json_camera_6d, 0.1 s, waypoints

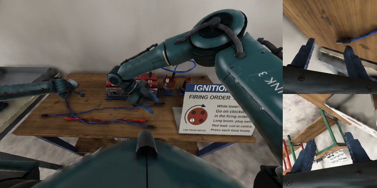R 58 53 439, 72 60 35, 43 -78 45, 55. L -456 -27 628, -39 4 92, -57 77 -28, 55. Base. Head 2 47. Camera 571, 0 -69 -73
{"right": {"position": [0.058, 0.053, 0.439], "rotation": [-0.539, 0.179, 0.823, 0.429, -0.782, 0.451], "gripper": 0.055}, "left": {"position": [-0.456, -0.027, 0.628], "rotation": [0.723, 0.633, 0.277, -0.571, 0.773, -0.276], "gripper": 0.055}, "base": [0.000, 0.000, 0.000], "head": [0.039, 0.812]}

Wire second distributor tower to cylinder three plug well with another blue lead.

{"right": {"position": [0.053, 0.078, 0.464], "rotation": [-0.552, 0.217, 0.805, 0.431, -0.752, 0.498], "gripper": 0.055}, "left": {"position": [-0.500, -0.032, 0.645], "rotation": [0.617, 0.749, 0.241, -0.691, 0.663, -0.290], "gripper": 0.055}, "base": [0.000, 0.000, 0.000], "head": [0.051, 0.808]}
